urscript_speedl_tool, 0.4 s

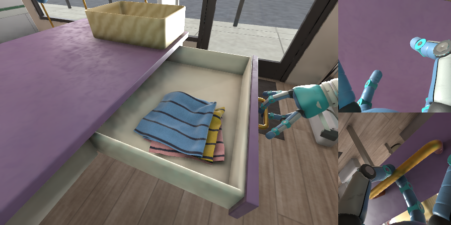R 274 299 298, -66 70 26, -64 -71 28, 2, tips 0 -8 122, 91 0 113, 0 8 122, -91 0 112. L -244 38 183, -1 100 1, 51 1 -86, 60, tips 0 37 123, 96 0 108, 0 -37 123, -93 0 111. Base. Head -8 45. Camera 1019, 0 71 71, 100 0 0

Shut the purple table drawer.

speedl(in_tool([0.000, 0.042, 0.044, 0.00, -0.01, -0.01]), a=5) # right
rq_move(255) # right
set_thumb([0.000, 0.000, 0.000]) # right
set_index([-0.016, 0.000, 0.011]) # right
set_middle([0.000, 0.002, 0.003]) # right
set_ring([0.017, 0.000, 0.011]) # right
speedl(in_tool([0.000, 0.000, -0.002, 0.00, 0.00, 0.00]), a=5) # left
rq_move(134) # left
set_thumb([0.000, 0.000, 0.000]) # left
set_index([0.000, 0.000, 0.000]) # left
set_middle([0.000, 0.000, 0.000]) # left
set_ring([0.000, 0.000, 0.000]) # left
set_base([0.000, 0.000, 0.000])
set_head([0.00, 0.00])
